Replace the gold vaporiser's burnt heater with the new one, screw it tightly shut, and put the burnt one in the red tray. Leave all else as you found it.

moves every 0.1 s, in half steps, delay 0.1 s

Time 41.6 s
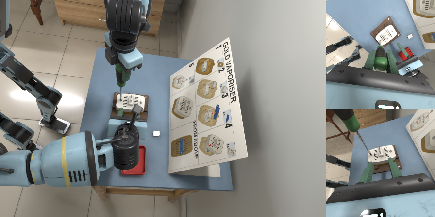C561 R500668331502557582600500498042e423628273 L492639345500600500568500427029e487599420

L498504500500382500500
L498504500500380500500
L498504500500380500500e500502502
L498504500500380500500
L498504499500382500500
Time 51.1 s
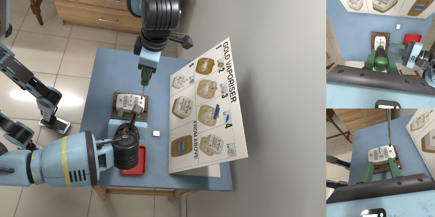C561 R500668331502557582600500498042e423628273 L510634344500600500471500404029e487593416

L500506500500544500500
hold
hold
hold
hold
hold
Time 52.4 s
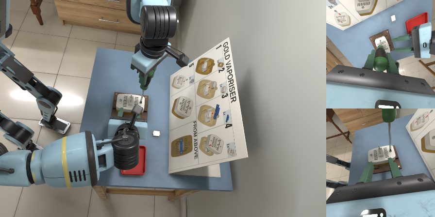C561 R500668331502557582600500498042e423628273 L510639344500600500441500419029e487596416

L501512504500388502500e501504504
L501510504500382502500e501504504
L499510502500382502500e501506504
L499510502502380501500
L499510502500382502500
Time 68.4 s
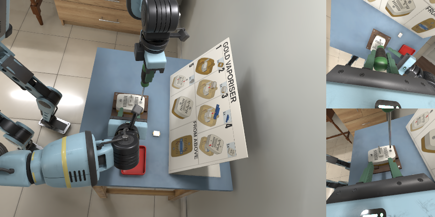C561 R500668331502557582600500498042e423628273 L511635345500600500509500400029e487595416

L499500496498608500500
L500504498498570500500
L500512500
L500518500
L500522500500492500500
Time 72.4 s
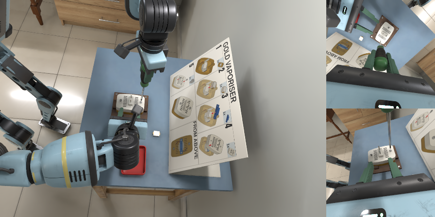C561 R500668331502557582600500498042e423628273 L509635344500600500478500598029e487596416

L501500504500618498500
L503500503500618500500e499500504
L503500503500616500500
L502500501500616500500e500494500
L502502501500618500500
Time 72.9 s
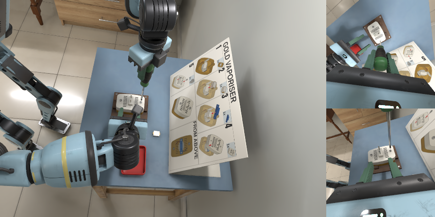C561 R500668331502557582600500498042e423628273 L509635345500600500576500565029e487595417

L504498499500618500500
L504500499500618500500e500496498
L502500500498616500500
L502498500498616499500
L501500498500618498500
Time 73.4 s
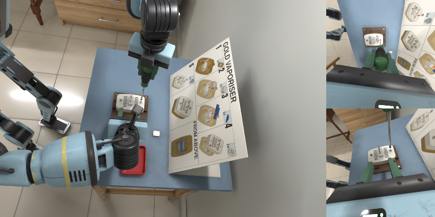C561 R500668331502557582600500498042e423628273 L510635345500600500593500462029e487594417

L501500498500618500500e500494498
L501500496500618500500
L501498498498618499500
L499498496498618499500e500496500
L500500498500616500500
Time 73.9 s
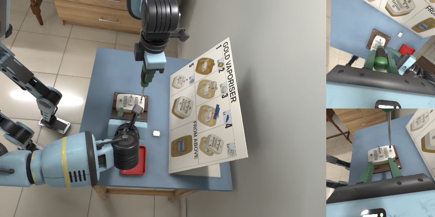C561 R500668331502557582600500498042e423628273 L511635344500600500509500400029e487594417

L499500496500608500500
L500506498500570500500
L500510500500526500500
L500518500
L500522500500492500500
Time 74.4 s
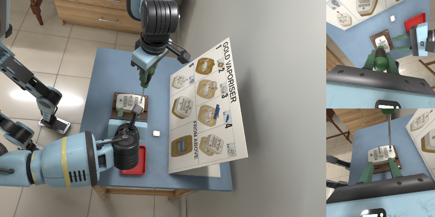C561 R500668331502557582600500498042e423628273 L510636344500600500439500421029e487594416

L500516502500452500500e500506502
L500506502500408500500e500500502
L500504502500388500500
L500504502500384500500
L500504502500382502500e500502502
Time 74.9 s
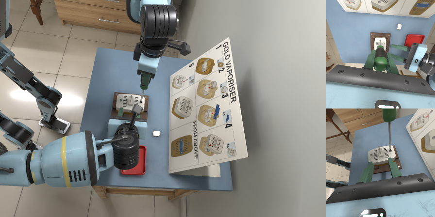C561 R500668331502557582600500498042e423628273 L511639344500600500501500400029e487596417

L499504502500382502500
L499504502500382500500
L499504502500382500500e500506506
L499504502500382500500
L496504501500382500500e500504502
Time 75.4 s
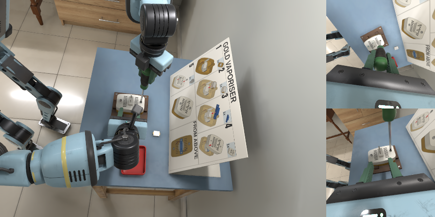C561 R500668331502557582600500498042e423628273 L510639345500600500584500445029e487596417

L496504501500382500500
L498504499498382500500e501500504
L498504499499382502500
L498504499499382502500
L497504497500382500500
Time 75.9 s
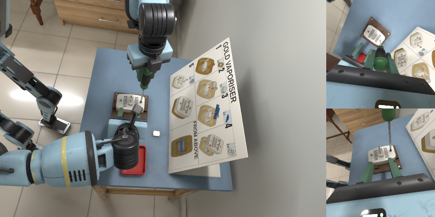C561 R500668331502557582600500498042e423628273 L509639345500600500587500549029e487597417

L499502496500382500500e500504498
L499502496500382500500
L501502498498382500500
L501502498498382500500e500504500
L501502496500382500500
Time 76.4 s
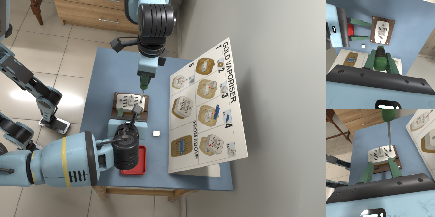C561 R500668331502557582600500498042e423628273 L509639345500600501496499600029e487598417

L501502496500382500500
L501502498500392500500e500504498
L502502500500432500500
L502502500500474500500
hold
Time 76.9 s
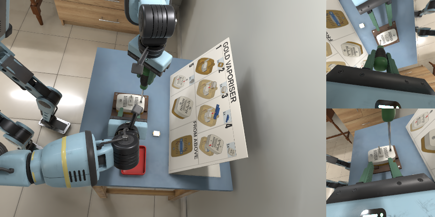C561 R500668331502557582600500498042e423628273 L509639344500600500417500555029e487599416

hold
L500486500
L500472500500510500500
L498474500500550500500
L496490501500592500500
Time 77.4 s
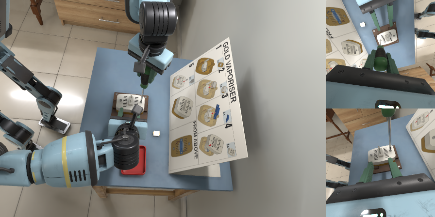C561 R500668331502557582600500498042e423628273 L510636344500600500417500556029e487598415

L499498502498612499500e502490508
L501500504498616500500
L501498504500618500500
L499500502500618500500
L500500502500618500500
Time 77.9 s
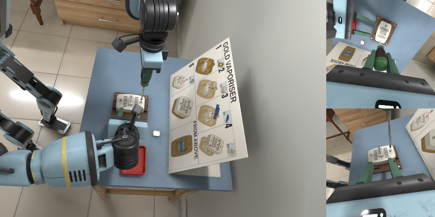C561 R500668331502557582600500498042e423628273 L509635345500600500499500600029e487596416

L501500504500618500500e500492502
L502500501500616498500
L502500501498616499500
L502500501498616500500
L504498501500618500500e500494500
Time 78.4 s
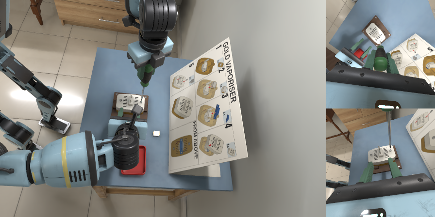C561 R500668331502557582600500498042e423628273 L509635345500600500589500547029e487596417

L504500499500618500500
L502498500500618498500
L502500500500618498500e500494500
L501500498500618500500
L501500498500616500500
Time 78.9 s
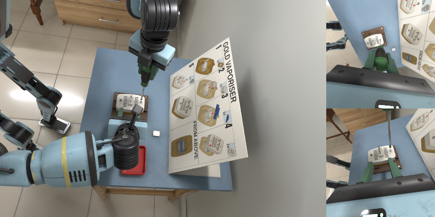C561 R500668331502557582600500498042e423628273 L510635345500600500582500443029e487595417

L501500498498616500500
L501500498498618499500e500496500
L499500496500618498500
L499498496500616498500
L499500496500610500500
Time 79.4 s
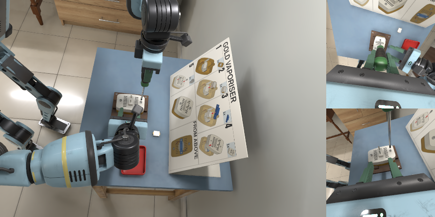C561 R500668331502557582600500498042e423628273 L511635344500600500487500401029e487594416

L500504498500570500500e500496500
L500512500
L500518500498504500500
L500522500500492500500
L500516502500452500500
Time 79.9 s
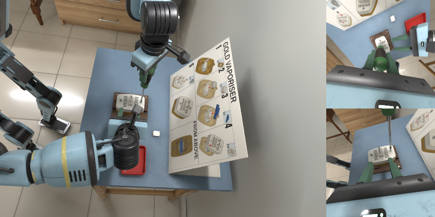C561 R500668331502557582600500498042e423628273 L510638344500600500439500420029e487596416

L500506502500408500500
L500502502500386500500e500504502
L500502502500382502500
L500504502500382502500e500502502
L499504502500384500500
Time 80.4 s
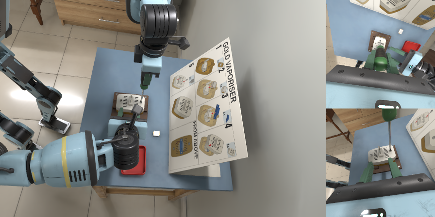C561 R500668331502557582600500498042e423628273 L511639345500600500523500403029e487596417

L499504502500382500500
L499504502500382500500e500506502
L498504500500382502500
L496504501500382500500e500504502
L496504501500384500500
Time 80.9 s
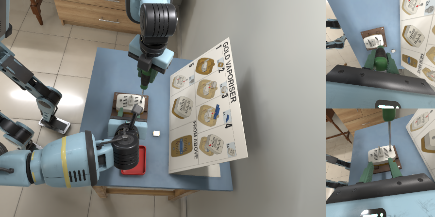C561 R500668331502557582600500498042e423628273 L510639345500600501594500465029e487597417

L498504500498384500500e501504504
L498504499499382502500
L498504499500382502500
L497504497500382500500e500504498
L497504497500382500500
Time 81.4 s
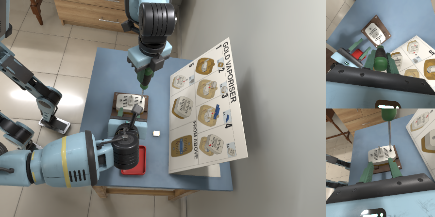C561 R500668331502557582600500498042e423628273 L509639345500600500574500567029e487599417

L500504498500382500500
L501504498498382500500e501504498
L501504498500382502500
L501504496500384500500
L501504496500384500500
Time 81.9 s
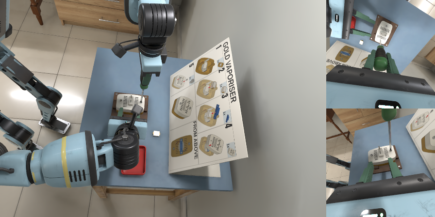C561 R499668331502557582600500498042e423628273 L509639344500600500474500597029e487599416

L501504498500390500500e500504498
L502504500500430500500
L502504500500474500500
hold
L500504500
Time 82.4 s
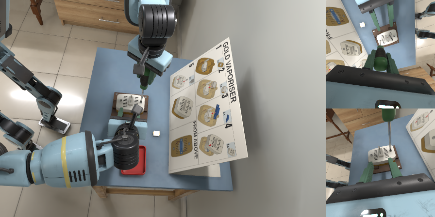C561 R500668331502557582600500498042e423628273 L509639344500600500416500554029e487600415

R500500500500502500492 L500502500
L500494500
R502500500500500500500 L500482500
L500466500e500472502
R500500500 L500458500e500458502
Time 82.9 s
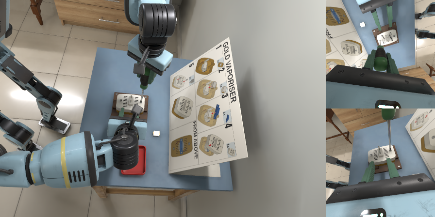C561 R500668331502557582600500497034e423628272 L509637344500600500416500554029e487599415

L501458504e500464500
L503462505501500498500e499466502
L507468511501500496500e499458511
R499502504498500500500 L510474516502500493500
R501504520492500500500 L514482523503502489500
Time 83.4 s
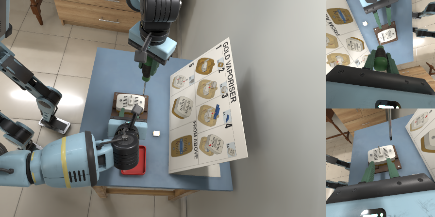C561 R500668331502557582600500497034e423628273 L510627345502600501416501554029e487589416

R502510541485498499500 L515490529505502486500
R504514559479498499500 L519494536506500484500
R504518565475498500500 L522498538508500482500
R502520549482498500500 L519500534506500484500
R500520527 L515500525505500488500
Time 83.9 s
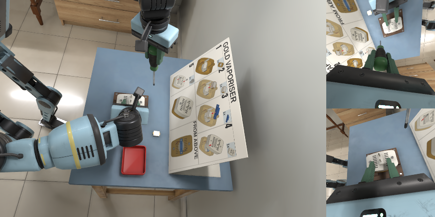C561 R500671342501569573600500499034e426626278 L515624353515599506417510555029e487586423

R500524510498500500500 L510500516504498493500
R500522508 L506500507501500496500
hold
R499510502 L500500502
hold
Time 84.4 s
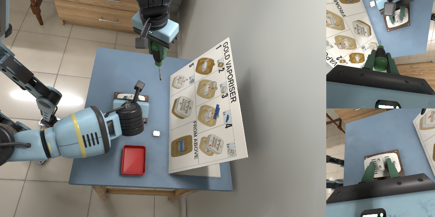C561 R501675346501571570600500499034e428626282 L517624357521597508418514555029e487586426

hold
R499510502498500500466
hold
hold
hold
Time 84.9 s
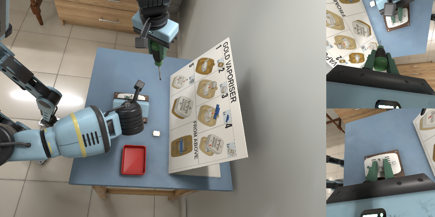C561 R501675346501571570600499499017e428626282 L517624357521597508417514555029e487586426

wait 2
R498500500
R500482500
R500462500
R500450498
R499464478
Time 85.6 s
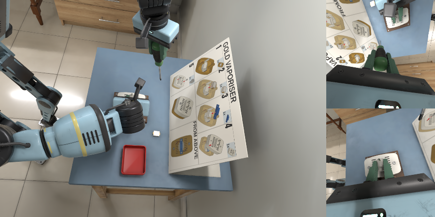C561 R501671347501572570600500499017e428624281 L517625357521597508417514555029e487586426

R499482447
R501498419
R499506405502500500500
R498510410
R498510424
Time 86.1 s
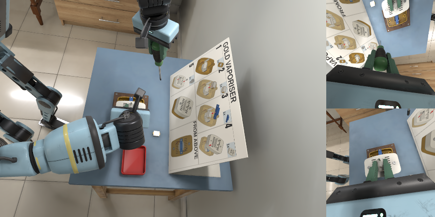C561 R500667331501571570600499499017e425622273 L517624357521597508417514555029e487586426

R499506447
R501502469
R501500485
R500500494
hold
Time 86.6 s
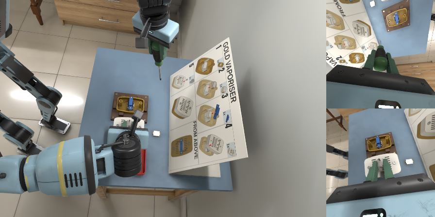C561 R500668318501571570600499499017e423622269 L517624357521597508417514555029e487586426

hold
hold
R500516502
R500534502
R498552500
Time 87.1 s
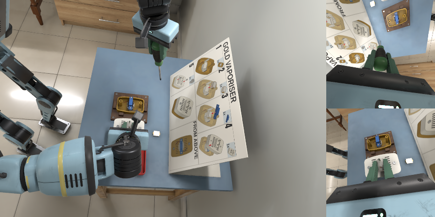C561 R500671318501571570600499499017e423622270 L517624357521597508417514555029e487586426

R500558500
R498550500
R500534500
R500518500
hold
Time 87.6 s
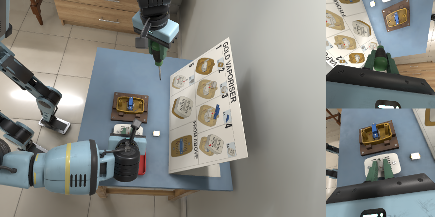C561 R500682318501571570600499499017e424627275 L517624357521597508417514555029e487586426

hold
R500502500500500500514
hold
hold
hold
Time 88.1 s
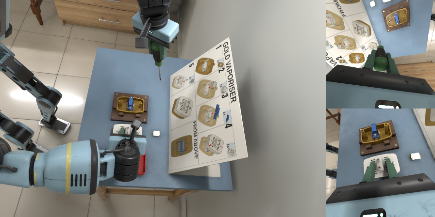C561 R500682318501571570600499499031e424627275 L517624357521597508417514555029e487586426

R500492498
R500476500
R500456502
R500442508
R501446529
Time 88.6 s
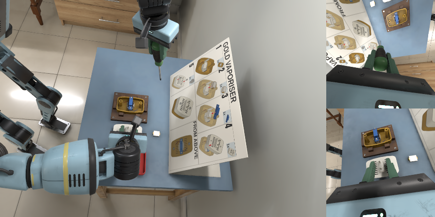C561 R500676319501571570600499499031e424626273 L517624357521597508417514555029e487586426

R501468562
R501488588
R502496598
R500502591
R500510576
